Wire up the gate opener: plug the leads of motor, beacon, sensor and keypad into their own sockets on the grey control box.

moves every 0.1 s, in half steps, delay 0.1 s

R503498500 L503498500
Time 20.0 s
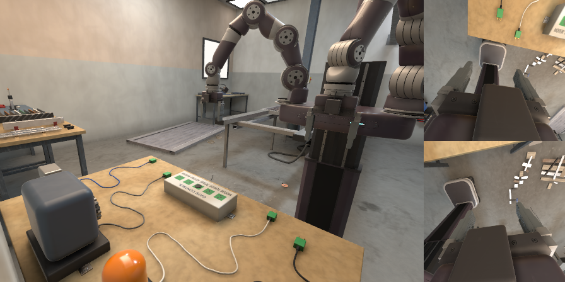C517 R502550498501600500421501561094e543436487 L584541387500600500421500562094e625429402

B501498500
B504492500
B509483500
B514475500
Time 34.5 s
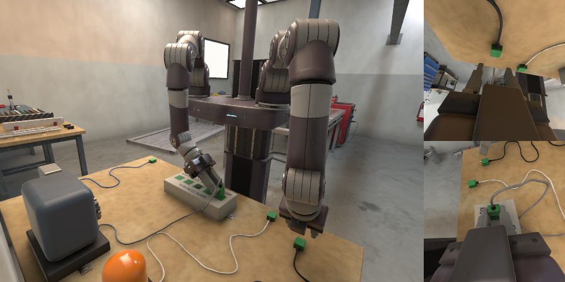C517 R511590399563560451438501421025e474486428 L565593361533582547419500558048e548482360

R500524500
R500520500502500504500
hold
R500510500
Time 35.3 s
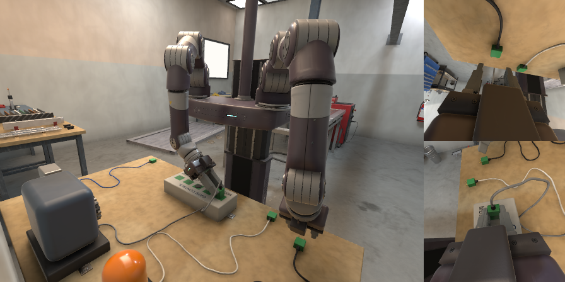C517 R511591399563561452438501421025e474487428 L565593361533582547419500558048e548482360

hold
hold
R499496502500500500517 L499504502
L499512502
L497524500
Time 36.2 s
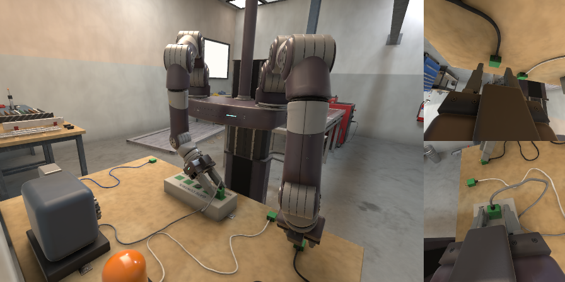C517 R511591399563561452438501421042e474486428 L564600360534582547419500559048e547489359

R478470518500500500503 L500518503
R474454523 L499512504
R473440525500500500503 L499506502500500500460
R477432520 L499502502500500500460
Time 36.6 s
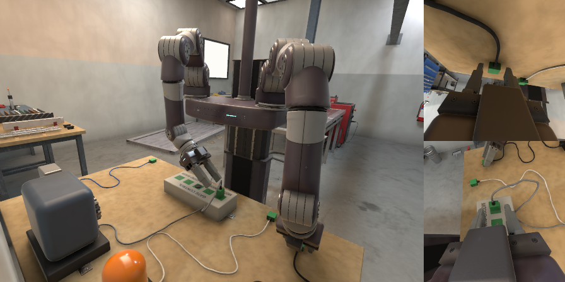C517 R506582403563561452438501421048e469479430 L564605360534582546419500559048e548493358

R483434515e487438533 L500500503500500500460
R491448511 L500498503499500502475
R497466508
R499484504
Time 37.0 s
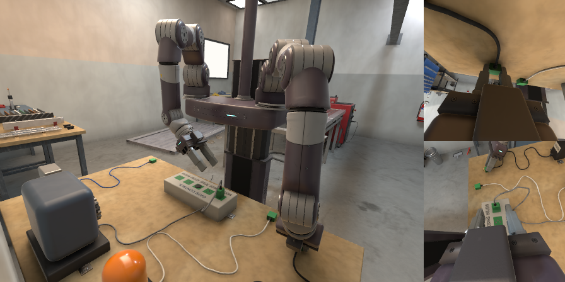C517 R503570406563561452438501421048e466466436 L564605360533582546419500559025e548493358

L499496502
R499498502 L499486502
L500474503
L500468503
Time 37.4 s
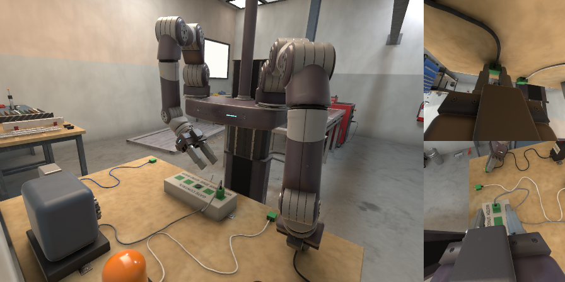C517 R503569406563561452438501421048e466464437 L564603360533582546419500559025e548492358

R500498503 L500470503
L500480503
L500492503501500498500
L499498502
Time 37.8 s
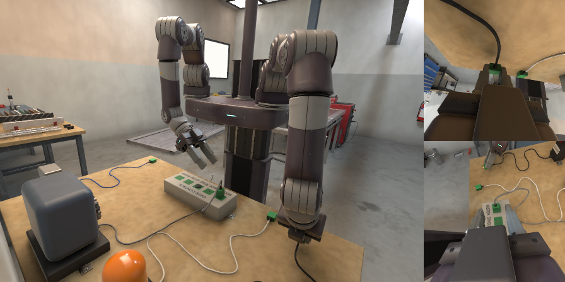C517 R503569406563561452438501421048e466464437 L564598360533582546419500559025e548487359

hold
hold
R499496504500504503500 L500492503495498503500
R498494503502508504500 L499486502489496504500
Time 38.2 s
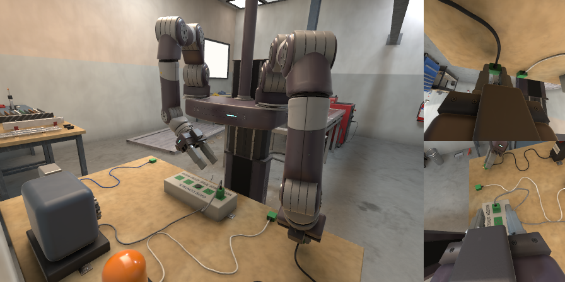C517 R503569405562561452438501422048e466464437 L564598360534582546419500559025e548487359

R496490499507514508500 L496476499481490508500
R492486501513520510500 L491464495474488513500
R488482503514524514500 L489456494472486516500
R482478504516528515500 L488450493470484515500
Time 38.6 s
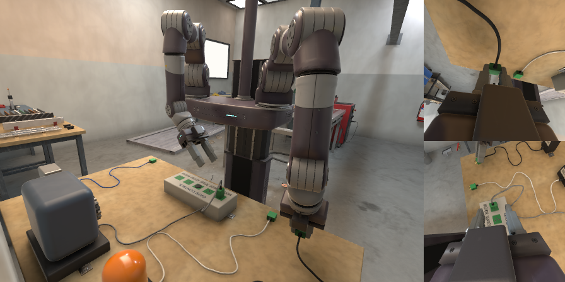C517 R501567405552568449429502430048e470459439 L563593359524591534415503553025e550477361

R475476506518530516500 L483446492469484516500
R467476510516530518500 L481444492469484516500
R459476516516530518500 L478442493470484515500
R454476523518530516500 L475440496469484514500
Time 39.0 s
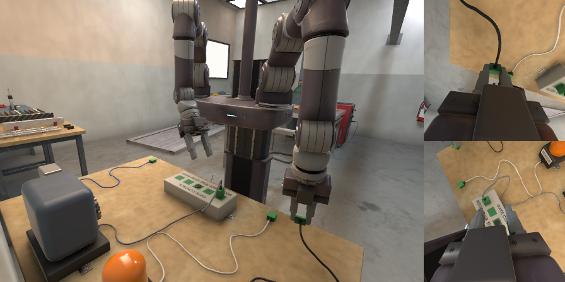C517 R496563406533579449416500445048e477448446 L560583357511598516410503543025e554460368

R446478529518530516500 L471436498469484514500
R442480535516528518500 L464432500469484514500
R434482545516528518500e504484524 L458430505469486511500e488440577
R430484554519530518500 L455428508469486511500
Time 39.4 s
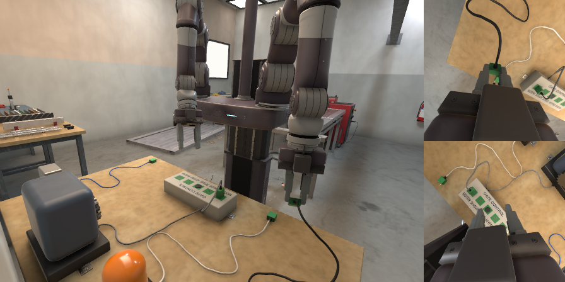C517 R485558411512588454407494464048e479440455 L553569356500600493405502530025e554445380

R429486561521526512500 L452436513471486511500
R428490566522522507500 L448442518473488515500
R435496560521518506500e475486519 L450454519478490515500
R448498550519512502500 L458466518484492510500
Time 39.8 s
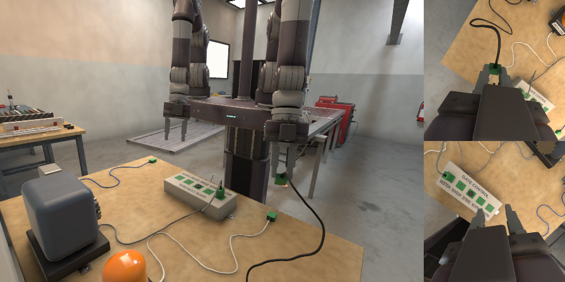C517 R468555425495595469402490483048e476434462 L543553359493594468402499519025e551435398

R454500543517510501500 L462472516485494509500
R455502541516510500500 L462474516487494510500
R452500548517512498500 L460472522488492509500
R441504565522518495500 L455470528486488504500e487494559
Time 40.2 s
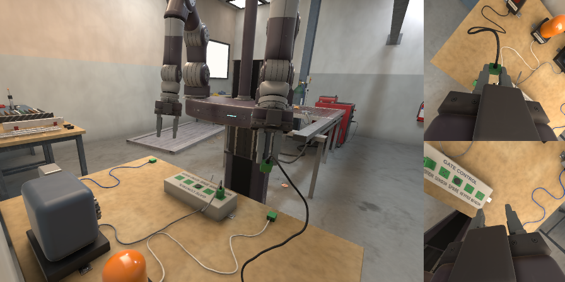C517 R460555433494598480401491489048e471432463 L535548362490590459401495514025e548430407

R441506565522520492500e462496490 L458476528490486500500e481492546
R455504551516518492500 L469486524496488499500
R466502537511514493500 L482492516496492499500
R472504532508512496500 L487494513496494499500
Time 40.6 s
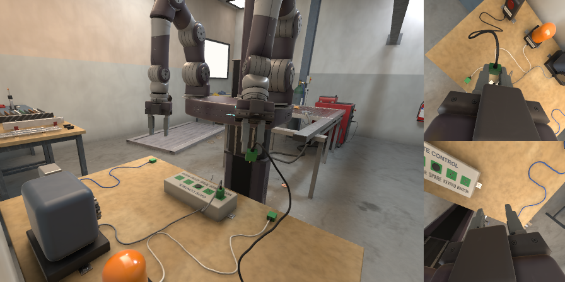C517 R450557446497600495400497502048e460431461 L527543368493587451400495505025e544428415

R476504530508512496500 L487494513498492499500
R469508542512514494500 L480492520497490498500
R451518568518518494500 L465492531492486497500
R439526587522520492500 L453496544489478494500e443508524
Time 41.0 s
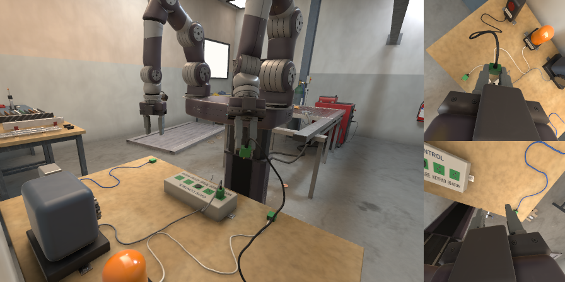C517 R443559455502600504401501514048e454432464 L522542371498585448400496498025e539427416

R437532596525520491500 L443504557488472493500e426518533
R445540596526520493500e409544515 L442514567488470493500e454516520
R453548593527522491500e406556513 L446528569488468493500
R463556586530522491500e451538507 L453544570486466492500e369556540
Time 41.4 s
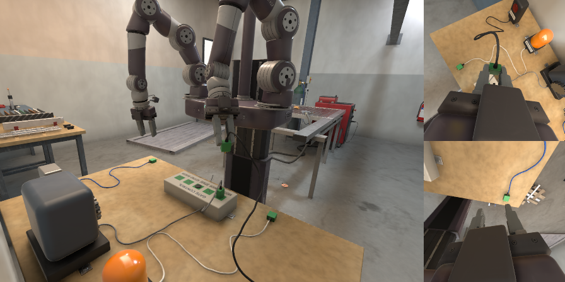C517 R430567475512597520405506530048e437440469 L510543384514580441403500477025e525431424

R471560576530522491500e434580516 L461556566486466492500e369568540
R481566566530522491500e427588506 L470566561486466492500e395584542
R494570553530522491500 L479574555486466492500e411596539
R503564538529522492500 L491580547488466493500
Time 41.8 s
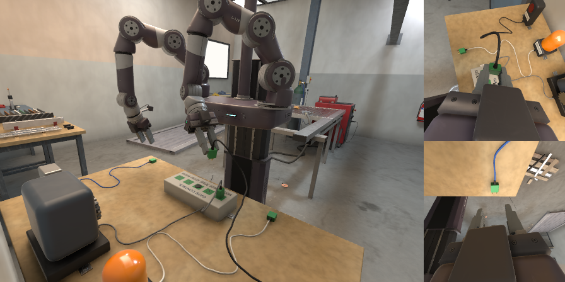C517 R424581491525589537412505547048e421457472 L501556399536571439412503453025e500446433

R509556525526520493500 L502584537487466494500
R509544512519514495500 L505582527487466494500
R506528505512508497500 L509578517488466493500
R506514502507504498500 L510564510489472494500
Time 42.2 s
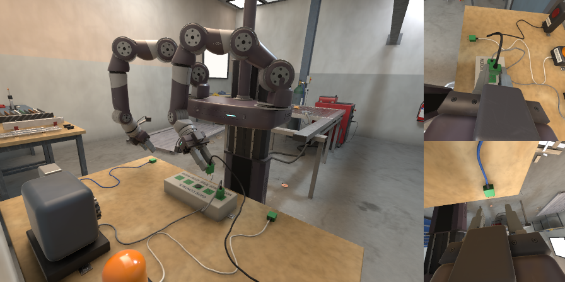C517 R425592495535580548419501559048e413475471 L501574406555562444427502431025e486469439

L508542506492482497500
L506522502496490499500
hold
L503500500
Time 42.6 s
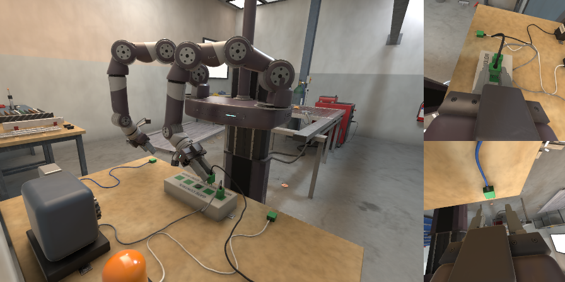C517 R426593496537579549420500559048e413478470 L502582408564557448436501423025e481483438

hold
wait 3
R504498498 L504500498
hold
L504498498
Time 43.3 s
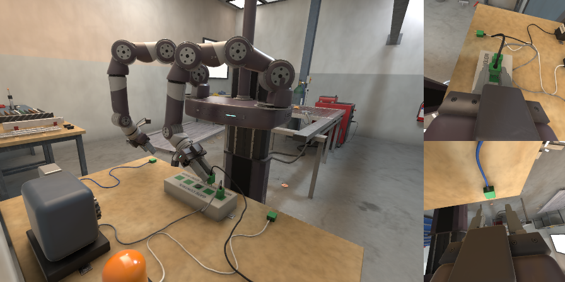C517 R426593495536579549420500559048e413478470 L502583407564557448436501423025e481483437

hold
hold
L500502500
L497506498
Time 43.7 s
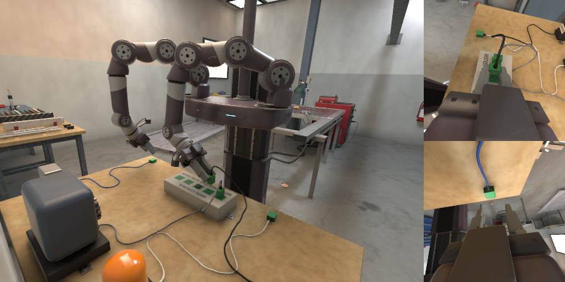C517 R426593495536579549420500559048e413478470 L502582407564557448436501423025e481483437

L497512495
L495518493
L497518495
L501514498
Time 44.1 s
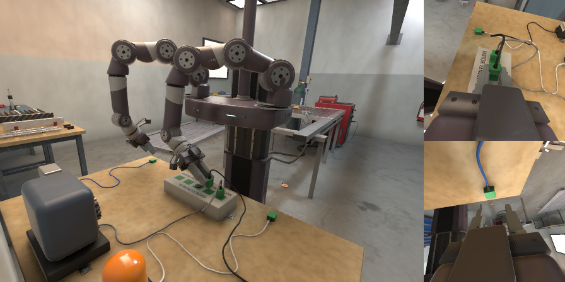C517 R426593495536579549420500559048e413478470 L500585406564557448437501423025e481486436

L502512501
L502510501
L503506500
L504506501
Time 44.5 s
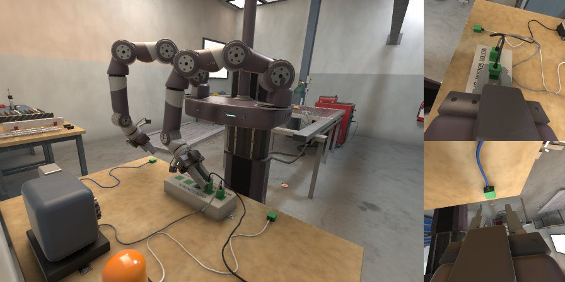C517 R426593495536579549420500559048e413478470 L500588406564557448436500423025e480489436

hold
hold
L504512501502498501500
L504518501
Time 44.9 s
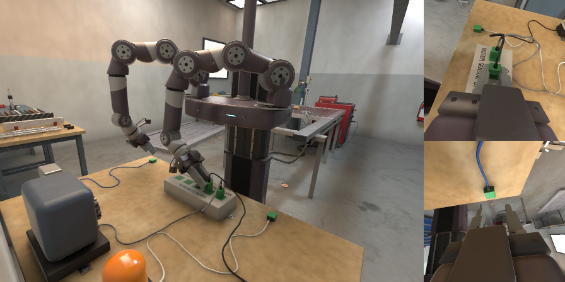C517 R426593495536579549420500559048e413478470 L500588406564556448437500423025e480489436

L504520501
L504524501
hold
hold
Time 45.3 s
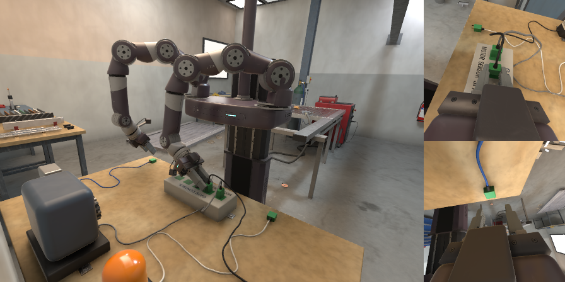C517 R426593495536579549420500559048e413478470 L500590406565555447437500422025e480492437

L504508501
L504502501
L504498501
hold
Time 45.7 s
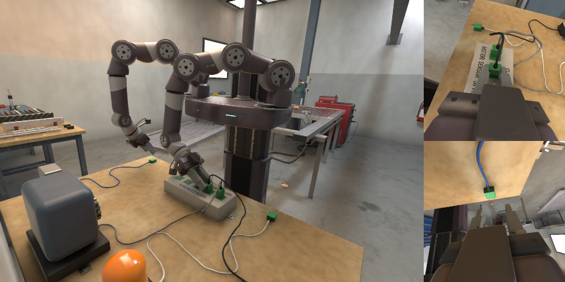C517 R426593495537579549420500559048e413478470 L500590406564556448437500422025e480492436

L504496501
hold
L503496502500500500500
hold
L503496502500500500517
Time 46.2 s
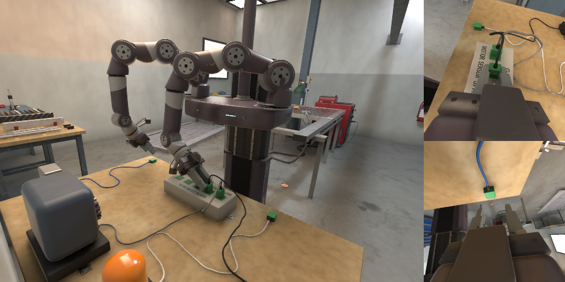C517 R426593495537579549420500559048e413478470 L500590406564557448437500422025e480490436

R506504502
R508512499
R510526497 L501500498
R510536497503500500500 L501500498
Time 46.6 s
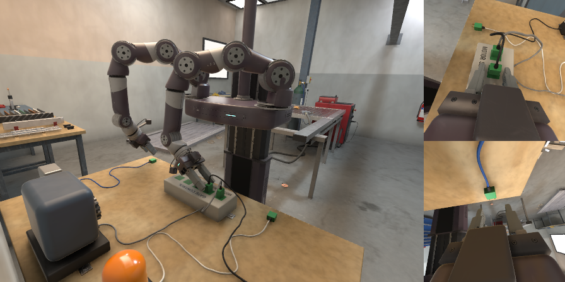C517 R426595495537579549420500559048e413480469 L500590406564557448437500422042e480490436

R506534499 L499498502
R503528500 L495494506
R504524501 L489482514
R504520501 L482470519500500500503
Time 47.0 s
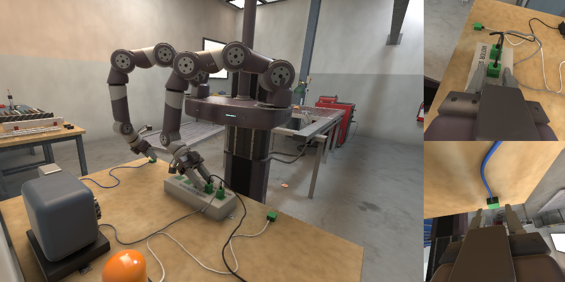C517 R427602495537578550420500560048e412487468 L499589407564557448437500422042e480490437

R503512500499500502500 L477456520
R503506500499500502460 L475442521500500500506
R500502500499500502460 L480434520
R500500500500500500470 L486434514
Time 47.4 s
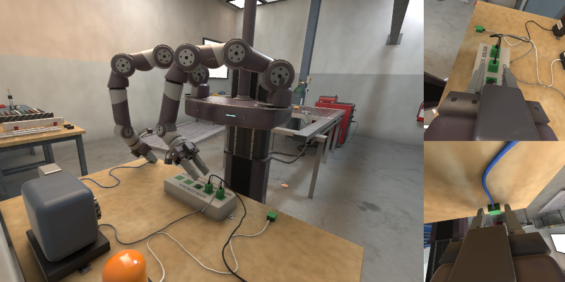C517 R428606495537579550420500560030e412491468 L494580411563558448437500423042e481482440

L491448508
L498466503
L502484501
R503498500
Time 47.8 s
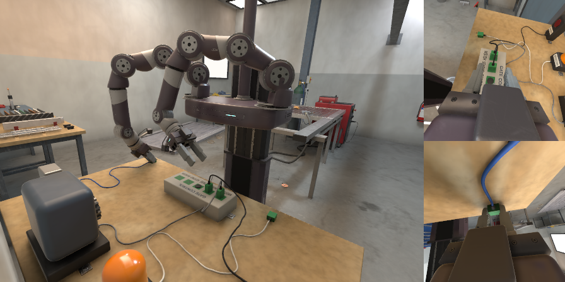C517 R428606495537578550420500560025e411491468 L491569413563558448437500423048e483473441

R503488500
R502474501
R503468502 L503498500
R504470501
